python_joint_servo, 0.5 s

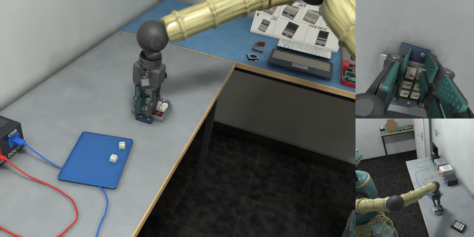R joints 121 33 52 95 -67 -69 -47, 803 -162 47, 4 -1 -100, 99 12 4, 26. Torso joints 485. Camera 339 600 670, 34 -73 -60, -87 -48 10
arm.servo_j([2.108, 0.577, 0.915, 1.655, -1.167, -1.209, -0.826])
arm.gripper.move(0.026)
torso.move(0.485)

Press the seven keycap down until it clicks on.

arm.servo_j([2.116, 0.540, 0.953, 1.634, -1.106, -1.260, -0.829])
arm.gripper.move(0.025)
